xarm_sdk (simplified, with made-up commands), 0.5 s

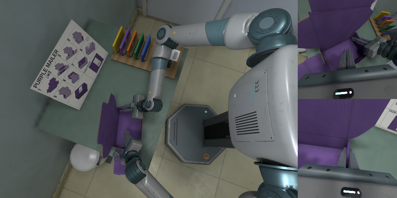R 602 -67 31, 72 0 -70, 0 -100 0, 9. L 551 80 120, 30 -60 -74, -42 -78 46, 2. Base. Camera 423 118 1055, 2 -24 -97, -100 -7 -1
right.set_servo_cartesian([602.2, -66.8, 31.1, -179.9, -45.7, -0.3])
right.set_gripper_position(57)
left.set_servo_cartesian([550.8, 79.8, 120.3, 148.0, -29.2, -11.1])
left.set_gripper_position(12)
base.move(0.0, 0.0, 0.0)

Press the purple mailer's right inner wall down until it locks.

right.set_servo_cartesian([602.9, -67.4, 30.5, -180.0, -46.0, -0.2])
right.set_gripper_position(0)
left.set_servo_cartesian([590.7, -45.1, 116.1, 135.5, -7.9, 8.0])
left.set_gripper_position(3)
base.move(0.0, 0.1, 0.0)
